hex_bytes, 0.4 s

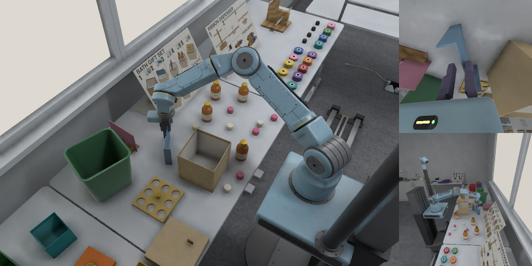R -129 974 857, -1 100 0, 100 1 -5, 18. Base. Camera 1093, 0 76 65, 100 -1 0

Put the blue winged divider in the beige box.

7FF7DD84F800800800BFF800800800
